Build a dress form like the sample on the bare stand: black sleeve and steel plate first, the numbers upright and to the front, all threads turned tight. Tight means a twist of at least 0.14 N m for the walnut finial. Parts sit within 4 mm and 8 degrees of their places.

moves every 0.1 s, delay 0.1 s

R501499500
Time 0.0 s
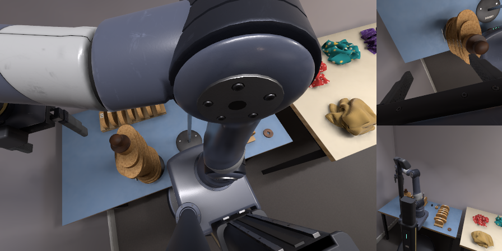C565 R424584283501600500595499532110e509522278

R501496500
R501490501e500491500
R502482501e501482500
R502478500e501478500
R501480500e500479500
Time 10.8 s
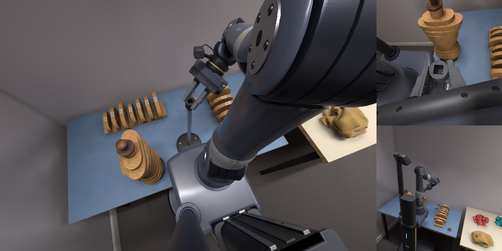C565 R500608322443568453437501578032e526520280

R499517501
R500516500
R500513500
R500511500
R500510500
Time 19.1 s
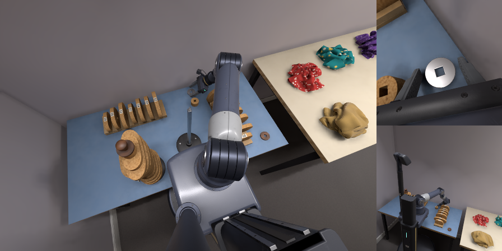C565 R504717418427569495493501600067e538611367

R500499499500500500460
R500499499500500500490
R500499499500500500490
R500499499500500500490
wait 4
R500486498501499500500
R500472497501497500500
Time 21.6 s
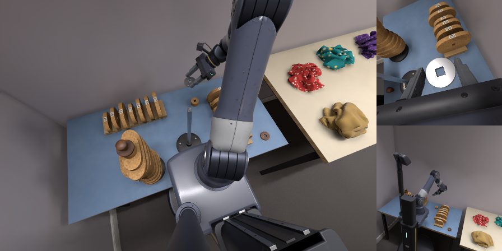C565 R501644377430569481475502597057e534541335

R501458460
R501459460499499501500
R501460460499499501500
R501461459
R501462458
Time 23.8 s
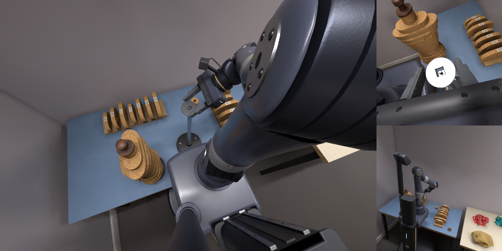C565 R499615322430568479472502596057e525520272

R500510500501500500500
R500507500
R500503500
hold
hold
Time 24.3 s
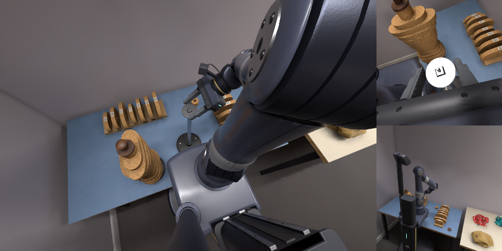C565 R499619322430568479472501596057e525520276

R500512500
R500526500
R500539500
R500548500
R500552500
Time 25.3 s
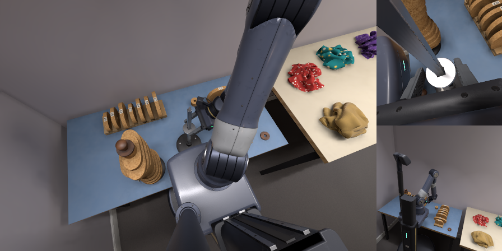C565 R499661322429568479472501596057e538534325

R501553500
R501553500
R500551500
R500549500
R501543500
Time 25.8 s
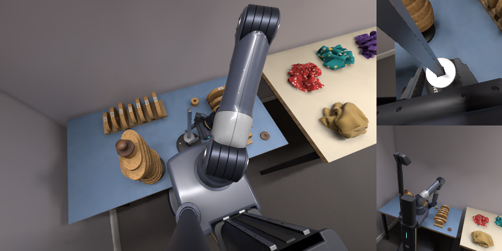C565 R499690322430568478472501596057e545565353

R501534500
R500525499
R500518499500500500521
R500510500
hold
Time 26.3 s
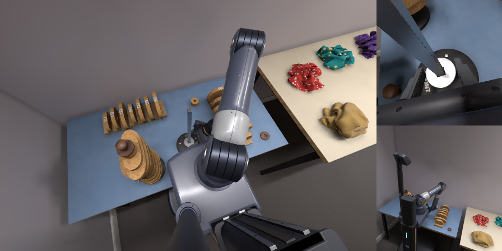C565 R499705322429568479472501596062e547585362

hold
hold
hold
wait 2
R509492502
R517484504500500499461
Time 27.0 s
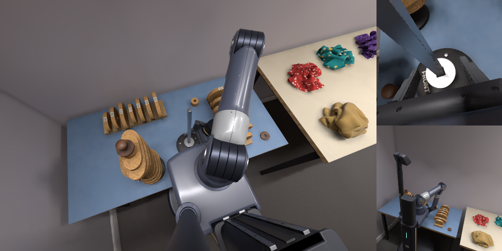C565 R499706322429568479472501596078e547586362

R519482507500502499500
R516484509500505498500
R513488513500510496500
R510492516500515495500
R509494519501517494500
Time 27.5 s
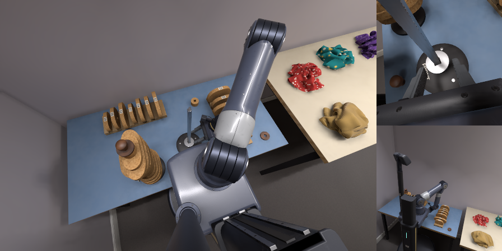C565 R508698327431570484480502598047e555574355

R508495520501518494500
R508496522501518494500
R508496522501518494500
R509496522501519493500
R508496522501519493500
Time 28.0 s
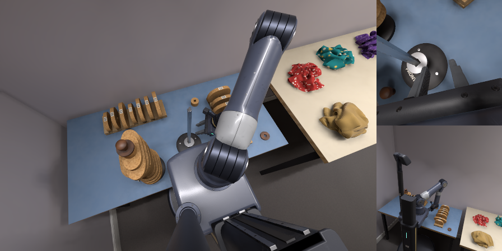C565 R512695338438578508513501599039e556567351

R508497521501518494500
R509497521500518494500
R509496520500518494500
R509496519500518494500
R510496517500518494500
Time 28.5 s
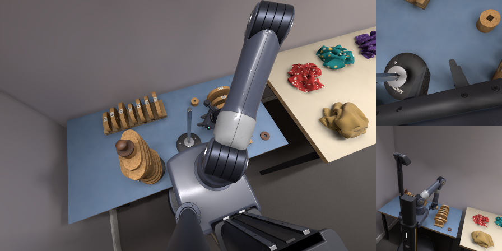C565 R517693350454584527546497589039e549561350

R510495516500519494500
R510495514499519494500
R510495511498519495500
R511494510498518495500
R512492509497518495500
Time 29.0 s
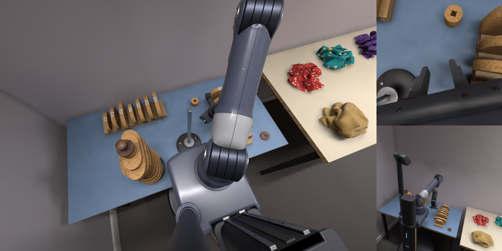C565 R523691358475589538574492567039e540555348

R514491508496518496500
R515491507495519497500
R517490507494519497500
R518490507493518498500
R519491508493518499500
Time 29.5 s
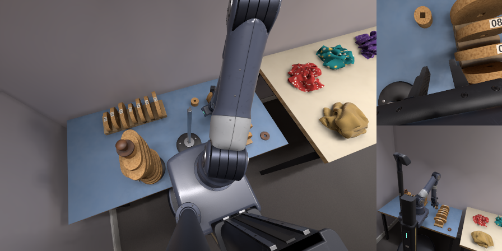C565 R530687362494593536592491539039e534547342

R520492508492518499500
R521492508492517499500
R521493509492517499500
R521494508491518499500
R520495508491518499500
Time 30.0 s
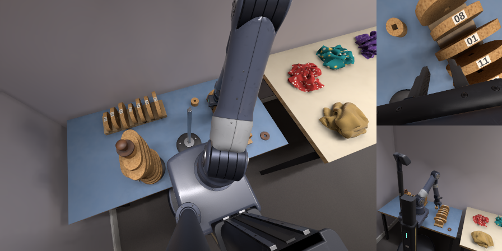C565 R541683366505597522599493508039e535543336

R519496507492517500500
R519498507493517501500
R519498507493517503500
R518498507492517504500
R517498507492517505500
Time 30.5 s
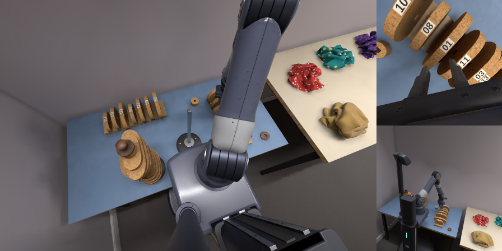C565 R551681370508600504597494476039e539544337

R516499507493517505500
R515500506494517506500
R515500506493517507500
R514500506493516507500
R513500506494516507500
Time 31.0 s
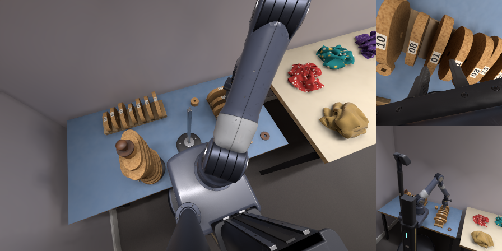C565 R560680374495599490585498447039e548549340

R512500506494516508500
R511501505494517508500
R510503505494516508500
R508503505494516508500
R506504504494516509500
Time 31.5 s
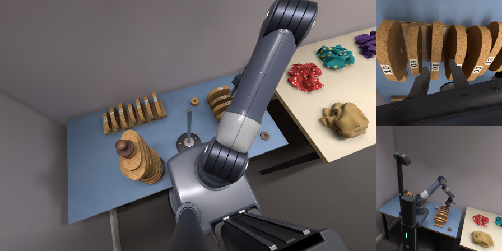C565 R566681377477596482565502424039e557557343

R504505503494516509500
R501507501495515508500
R498507500495513507500
R497506500496510505500
R498504500497507504500
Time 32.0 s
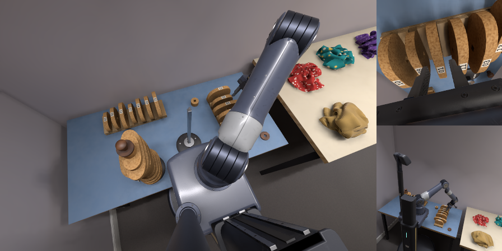C565 R568684379457588482540501409039e566566345

R499502499499504502500
R499500499
hold
hold
R495509497
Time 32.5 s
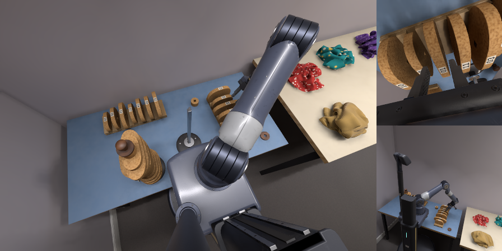C565 R567686379453586482534499406039e567568346

R490517495
R489518495
R492513496
R496508497501499499500
hold
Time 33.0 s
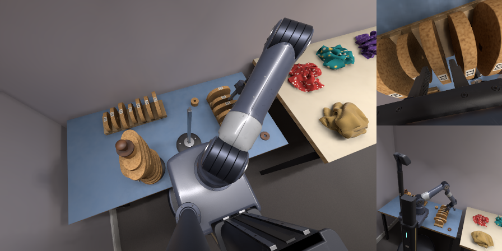C565 R563693377453586482534499406039e567571348

R500499499500500500500
R500499499500500500461
R500499500500500500500
hold
hold
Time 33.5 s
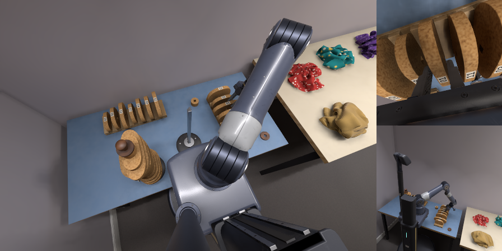C565 R563693377453587482535500406026e567571348

hold
hold
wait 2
R499489499
R499476499501500500500
R498465498503500502500
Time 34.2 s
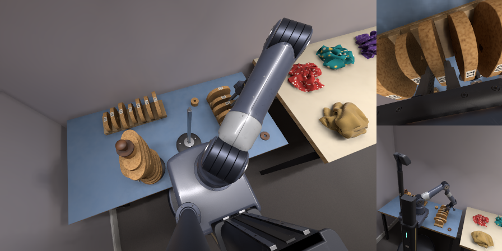C565 R563692377453587482535500406021e566570347

R497457496506499505500
R496451492509498508500
R495448489511497509500
R492452491513496509500
R490455495515495509500
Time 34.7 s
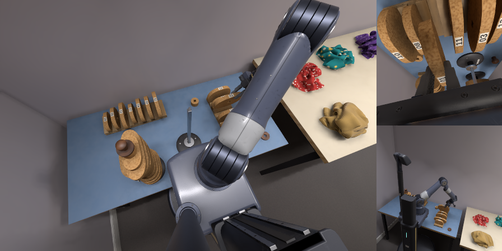C565 R561669375446584493536515408021e564553336

R489459498516495509500
R488461500516495508500
R487462500516495508500
R487463501516495509500
R487464501516495509500
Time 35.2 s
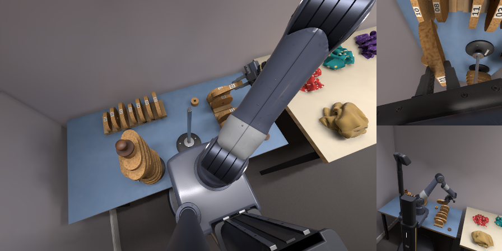C565 R555646374434574511540547421021e560540323

R487464501516495508500
R488464501516496508500
R487464502516496508500
R487465501516495508500
R487464501517495508500
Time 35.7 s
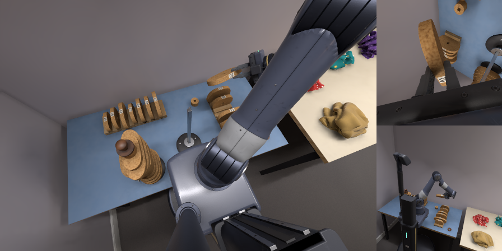C565 R548627375422558525536573443021e556534314

R487465500516495509500
R487464500516495509500
R488464500516496508500
R488464500516496508500
R488466499515496508500
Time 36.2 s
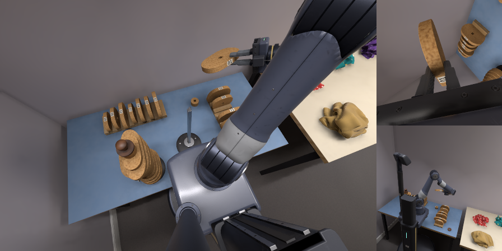C565 R542608375413537532528592472021e552530308

R488469499515496507500
R491476499512497506500
R494482500508497504500
R497490500504498502500
hold
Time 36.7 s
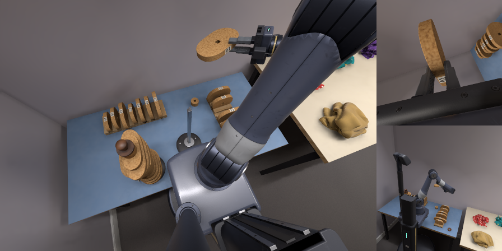C565 R536593375407519533519598496021e549528306

hold
hold
hold
B497500497
B488500489
B474500478
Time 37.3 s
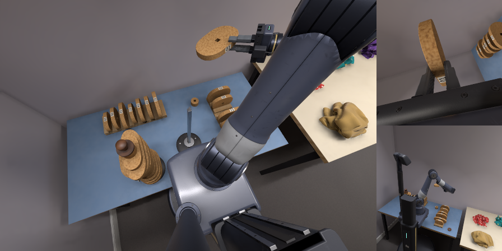C565 R536592375407518532518598497021e549528306

R501498496 B461501468
R501498496501501501500 B450501459
B443502451
B439502447
B439502447
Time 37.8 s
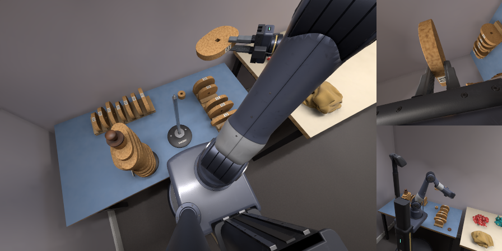C565 R536592375407518533518598497021e549528305

B440502449
B446502454
B453502460
B464501469
B476500480
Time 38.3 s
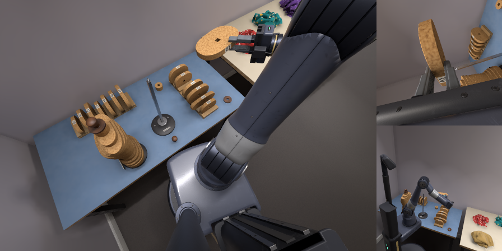C565 R536592375407517533518598497021e549528306

B491500492
B498505498
B501515500
R498499499 B500526500
B500537500
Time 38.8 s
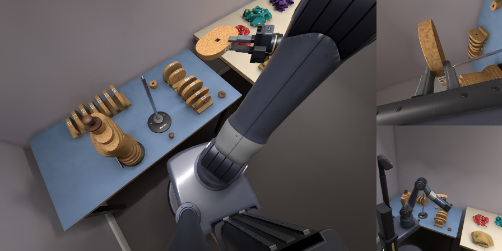C565 R536592375407517533517598497021e546528305

B500546500
B500553500
B500558500
B500564500
B500567500
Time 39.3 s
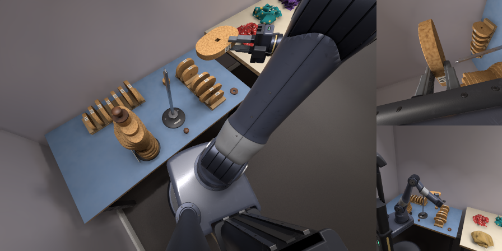C565 R536592375407517533518598497021e549528306

B499568500
B499567500
B500562500
B500558499
B500552499
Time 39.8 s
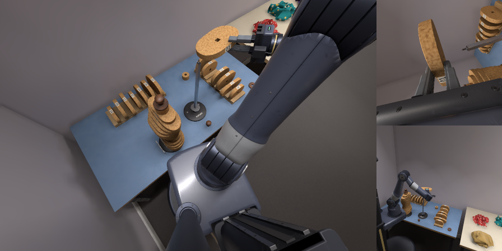C565 R536592375407518533518598497021e549528306

B500546500
B500537500
B500527500
B500515500
hold
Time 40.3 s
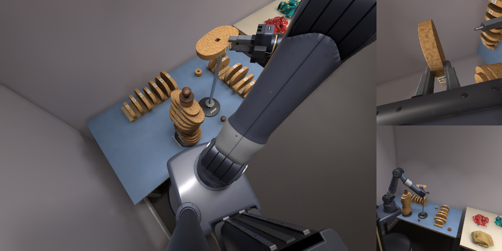C565 R536592375407518533518598497021e550528306

hold
hold
hold
R507507508501500504500
R516515517502501509500
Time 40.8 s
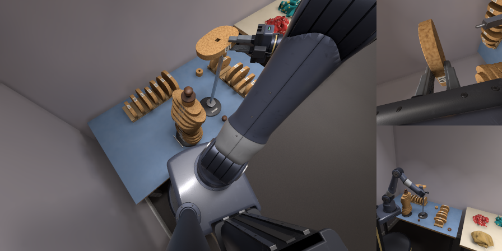C565 R536592375407518533518598497021e549528306

R521525522502501511500
R519531521501501511500
R512531513501501508500
R505526505501501504500
R500514500
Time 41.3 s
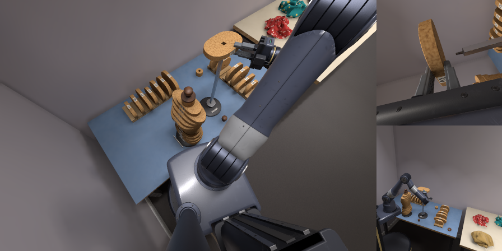C565 R545607385406500534500600500021e565543323

R499505499
hold
hold
R500507500500499500500
R501515500
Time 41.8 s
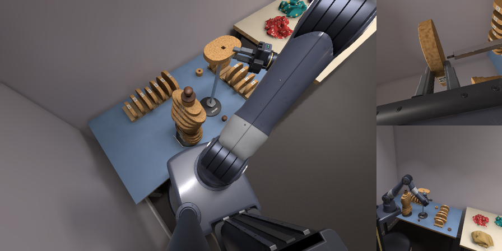C565 R545610385406500535500600500021e565544324

R501516500
R500513499499500500500
R499511499
R499510499
hold
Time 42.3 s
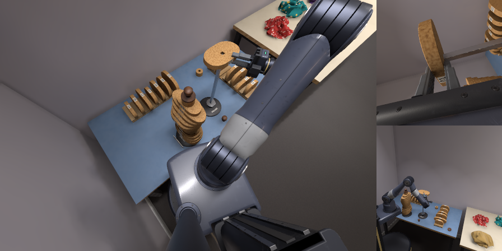C565 R546617385406499534499600500021e569549328

hold
hold
R498512500
R499526500
R499539500
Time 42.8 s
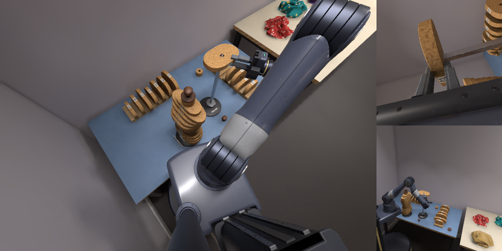C565 R546620385406500534500600499021e569550329

R498546500
R498550500
R498553500
R498553500
R499552500
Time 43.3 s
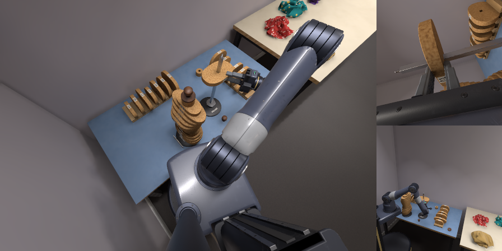C565 R546645385406499534499600500021e577569339

R499552499
R498553499
R498553499
R499553499
R499552499
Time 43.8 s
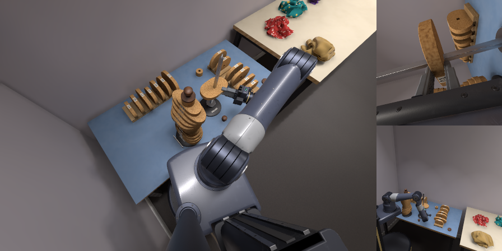C565 R545674385406499534499600500021e583593345

R499549499
R499542499
R499533499
R499524499
R499518499500500499510
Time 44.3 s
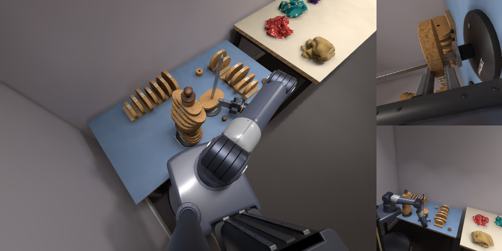C565 R545698385406500534499600500021e584617347

R499509499500500499509
R499502499500499500500
hold
hold
hold
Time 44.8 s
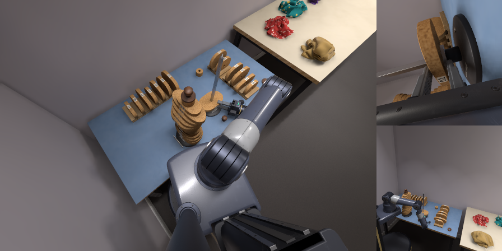C565 R545703384406500534500600500030e584622346

R510499496
R521499493499501500509
R524498492496502499500
R520496494493503498500
R517490499488505497500
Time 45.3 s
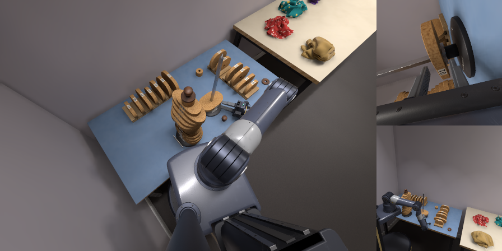C565 R553703382407502535501600495039e588622343

R514485502484506497500
R510480507483507496500
R505477510483507496500
R499474514483506496500
R495472518482507496500
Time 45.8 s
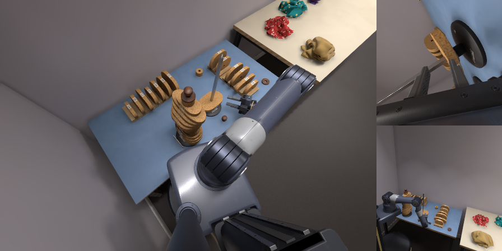C565 R559693385412520543505594466039e591604341

R491473522483507497500
R487472525483507497500
R483472526483507496500
R481472526483508496500
R478473527483508496500
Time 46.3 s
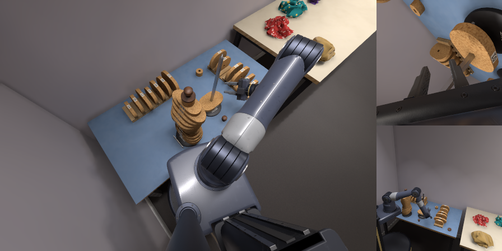C565 R553678398420540544504577437039e579580344

R476472528484508496500
R474472528484509496500
R474473527484510496500
R471474525484510496500
R469474524484510496500
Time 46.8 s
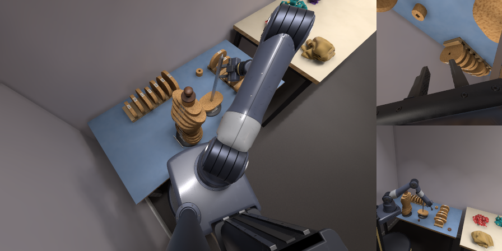C565 R540664414431559541496554416039e560562345

R467475522485510496500
R466477519486511496500
R464480517486511496500
R463484514487512497500
R460490510487513497500
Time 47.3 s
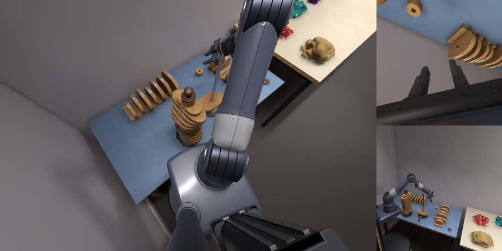C565 R521652425444575535482530406039e542551344

R457497506487514497500
R456508500489515498500
R456517494491517499500
R457527489492517500500
R461533487494517501500
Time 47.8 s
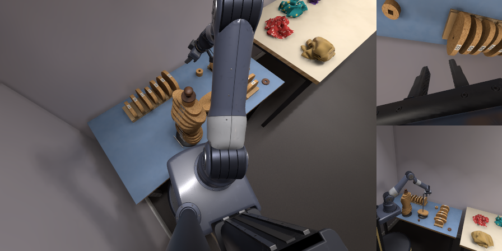C565 R498656426456584532457511411039e526550344

R465537486495517501500
R468539486495517501500
R472538488496517501500
R477535491497517502500
R485526496498513502500
